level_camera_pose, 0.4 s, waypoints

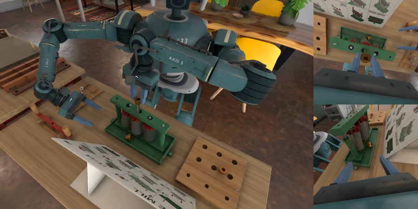R -240 559 467, 84 53 -12, -15 1 -99, 80. L -47 426 444, -10 99 -3, -86 -7 51, 29. Base. Camera 1475, 3 72 70, 100 -5 0
R440640367584553488485501401080 L488607361490599497414493551029 B500500500

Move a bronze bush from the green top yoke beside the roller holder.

L489602361490599496414493551027
